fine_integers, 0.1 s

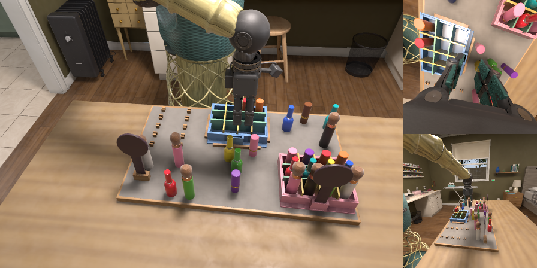R 747 10 158, 1 1 -100, 96 -27 0, 34. Camera 1295 -151 679, -69 6 -72, 13 99 -5
74673,1028,15840,-25033,-18963,-133,3383

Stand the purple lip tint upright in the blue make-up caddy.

80054,-821,15714,-25086,-18996,-209,3383
